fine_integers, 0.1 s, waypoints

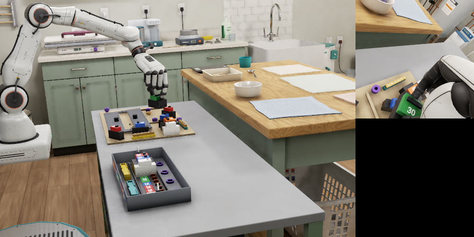R 678 38 153, 0 1 -100, 54 -84 -1, 20, tips 21 38 177, 22 96 178, 9 64 89, -14 60 80, -31 59 72. Base. Camera 334 -1938 605, 21 94 -27, 97 -23 -5
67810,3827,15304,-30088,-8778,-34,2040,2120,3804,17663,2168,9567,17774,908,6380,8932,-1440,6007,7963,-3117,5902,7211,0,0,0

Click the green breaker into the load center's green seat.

64916,-8022,15583,-29132,-11910,-50,454,2308,5367,17285,2362,8092,17391,910,6388,8933,-1473,6047,7952,-3035,5926,7293,40,-9,-7
